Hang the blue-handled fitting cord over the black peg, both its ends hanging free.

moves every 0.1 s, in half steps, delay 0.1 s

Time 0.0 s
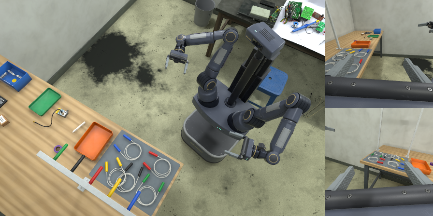C562 R532799472481507402403481517110e617771522 L599799358407507537538511592110e686761398

hold
B502498500
B508494502
B516489504
B524483505
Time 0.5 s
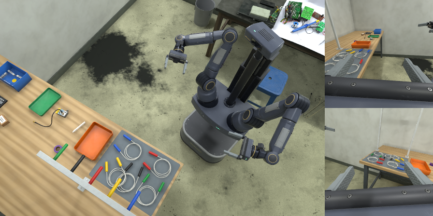C562 R530799471482507402403481517110e615771522 L597799357407507537537511592110e684761398

B532478507
B538473508
B544469510
L497500500 B549466511
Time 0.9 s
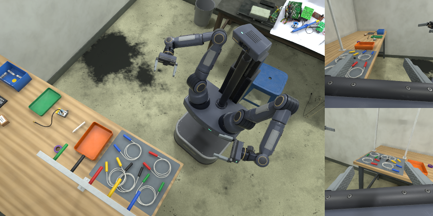C562 R512799465484507402403481515110e598771518 L582799353406507535535511593110e670761396

B552464511
B553463512
B556461512
B555461512
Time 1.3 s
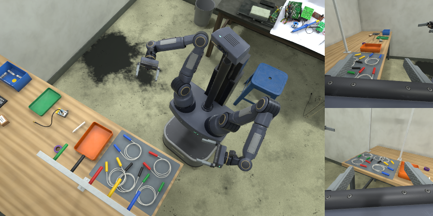C562 R484799455488507401402481511110e569771511 L558799345405507531532511594110e645761392

B555461512
B551465511
B547467510
B544469510
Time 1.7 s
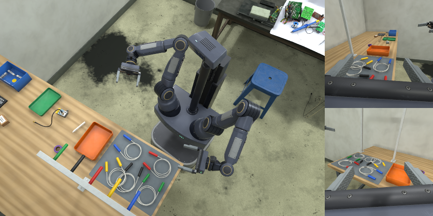C562 R456799444491507401402481508110e539771503 L534799336404507528529511595110e619761386

B537474508
B531479507
B524483506
B515489504
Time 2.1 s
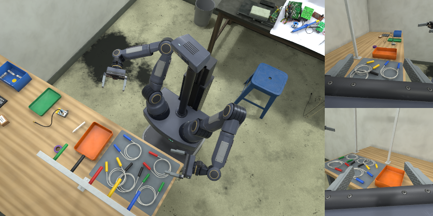C562 R438799435493507400402481505110e518771496 L518799330404507526526511596110e601761381

B508494501
hold
hold
hold
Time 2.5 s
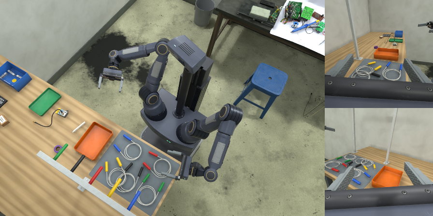C562 R435799434494507400402481505110e512771494 L515799329404507525526511596110e596761380

hold
R505510486507494501495
R511522473513488503487
R516532459520482503500
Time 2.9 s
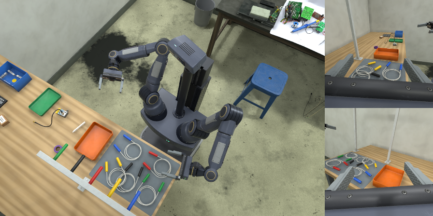C562 R436801432497510401402480501110e512771494 L516799329404507525526511596110e596761380

R520540452525478504482
R521542448526476502500
R522542446526476502491
R521542448526476505500
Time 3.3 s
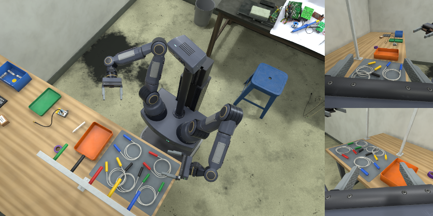C562 R440809421513528405404480481082e505768492 L516799329404507525526511596110e597761380

R522544449526476505492
R522544449528476504500
R521542450528478504491
R520540452528476504500
